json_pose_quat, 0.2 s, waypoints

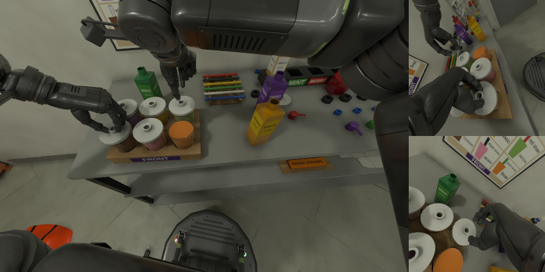R 475 153 181, 0 0 -100, 99 17 1, 37, tips 15 20 124, 24 73 126, 6 73 125, -10 40 66, -22 39 60. L 350 313 132, 1 0 -100, -51 86 -1, 16, tips 14 -24 124, 23 -53 125, 6 -56 125, -10 -43 56, -22 -42 51. Base. Head 10 45. Camera 166 16 427, 54 12 -83, 17 -98 -3
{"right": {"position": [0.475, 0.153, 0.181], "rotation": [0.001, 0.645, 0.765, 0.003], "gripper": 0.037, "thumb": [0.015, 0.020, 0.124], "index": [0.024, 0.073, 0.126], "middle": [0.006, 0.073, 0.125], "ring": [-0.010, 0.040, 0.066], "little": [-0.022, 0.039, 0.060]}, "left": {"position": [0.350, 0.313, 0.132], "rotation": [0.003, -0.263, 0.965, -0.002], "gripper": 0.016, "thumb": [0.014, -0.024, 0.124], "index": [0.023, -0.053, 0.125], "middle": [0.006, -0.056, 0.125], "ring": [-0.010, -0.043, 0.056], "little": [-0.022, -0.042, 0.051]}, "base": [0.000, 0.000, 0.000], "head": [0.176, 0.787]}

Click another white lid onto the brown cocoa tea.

{"right": {"position": [0.474, 0.153, 0.181], "rotation": [0.001, 0.644, 0.765, 0.002], "gripper": 0.038, "thumb": [0.015, 0.021, 0.124]}, "left": {"position": [0.349, 0.313, 0.116], "rotation": [-0.001, -0.261, 0.965, -0.001], "gripper": 0.001, "thumb": [0.016, -0.043, 0.120], "index": [0.021, -0.044, 0.122], "middle": [0.005, -0.048, 0.121], "ring": [-0.010, -0.044, 0.055], "little": [-0.021, -0.042, 0.051]}, "head": [0.175, 0.786]}
